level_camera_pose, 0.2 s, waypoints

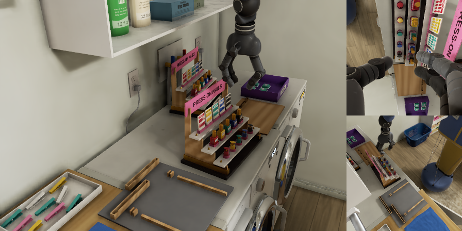R 215 419 1043, 3 99 15, -80 -7 60, 40, tips 0 -32 176, 15 30 178, -15 30 178. Camera 720, -2 46 89, 100 4 0
R554605511503599515420493560040t500500500i500500500m500500500

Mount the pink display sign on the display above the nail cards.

done
